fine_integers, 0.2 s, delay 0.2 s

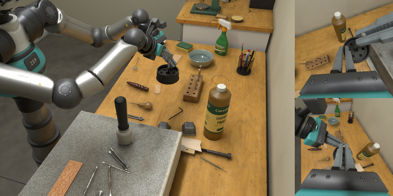R 496 259 379, 30 72 -62, 92 -38 0, 7. L 506 298 313, 66 -21 -72, -30 -95 0, 7. Camera 717 -630 929, -25 72 -64, 95 31 -3
49604,25850,37872,-20477,-13674,-9903,671,50639,29788,31313,27745,-4293,11179,701

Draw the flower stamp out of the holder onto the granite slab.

49471,25463,40698,-20418,-13629,-9995,476,50591,29671,31302,27704,-4305,11144,0
